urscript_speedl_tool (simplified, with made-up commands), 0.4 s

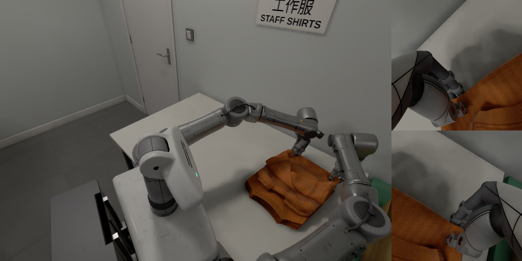R 615 726 544, -36 91 -22, 76 42 49, 7, tips 17 38 134, 26 60 136, 7 62 135, -12 65 133. L 509 732 696, -34 91 -25, -73 -42 -54, 6, tips 17 -39 134, 26 -60 136, 8 -62 136, -12 -61 132. Base. Camera 792, -1 63 78, 100 2 0

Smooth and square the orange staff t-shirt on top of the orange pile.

right: speedl(in_tool([0.000, 0.002, -0.006, -0.01, -0.02, -0.01]), a=5)
right: rq_move(151)
right: set_thumb([0.001, -0.018, -0.001])
right: set_index([-0.003, 0.018, -0.001])
right: set_middle([-0.003, 0.019, 0.000])
right: set_ring([0.000, 0.007, 0.000])
left: speedl(in_tool([0.001, -0.002, -0.007, 0.00, 0.00, 0.00]), a=5)
left: rq_move(148)
left: set_thumb([-0.004, 0.022, 0.001])
left: set_index([-0.002, -0.022, -0.004])
left: set_middle([0.000, -0.017, -0.003])
left: set_ring([0.000, -0.015, -0.003])
set_base([0.000, 0.000, 0.000])
